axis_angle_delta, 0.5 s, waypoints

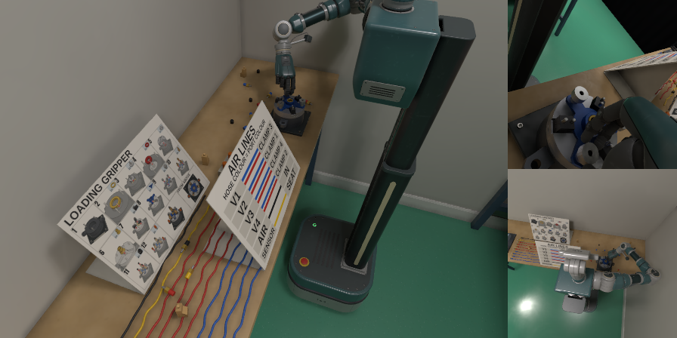R 357 -228 119, 0 0 -100, -46 89 0, 21, tips 8 30 123, 25 65 125, 4 66 125, -10 43 56, -22 42 51. Base. Camera 95 901 884, 23 -64 -73, -94 -34 0

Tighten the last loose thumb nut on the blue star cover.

position: 0.0 3.6 2.2; rotation: -0.02 -0.01 1.00 25.5; gripper: 3.2; thumb: 0.7 -0.7 0.1; index: -0.1 0.5 0.0; middle: 0.2 0.4 0.1; ring: 0.1 -0.1 0.8; little: 0.0 -0.1 0.7
